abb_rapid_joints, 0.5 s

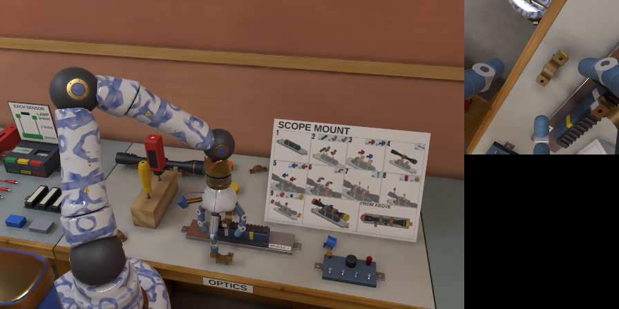R joints -34 29 -83 129 26 57 -67, 284 -193 105, -16 0 -99, 99 2 -16, 82, tips 0 -49 147, 42 24 147, -42 24 147. Torso joints 487. Base. Camera -489 -423 915, 80 20 -57, 22 -98 -3
MoveAbsJ [-34.3,28.7,-83.2,128.6,25.6,57.2,-66.7], vmax, fine, tool0;
g_MoveTo 81.7;
Set_thumb [0.0,-49.2,146.6];
Set_index [42.3,24.2,146.7];
Set_middle [-42.2,24.3,147.0];
Set_torso [486.9];
Set_base [0.0,0.0,0.0];

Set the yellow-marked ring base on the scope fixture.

MoveAbsJ [-27.4,34.2,-76.8,129.3,30.6,55.6,-65.8], vmax, fine, tool0;
g_MoveTo 82.2;
Set_index [42.6,24.3,146.8];
Set_middle [-42.7,24.9,147.2];
Set_base [-0.2,0.0,0.0];
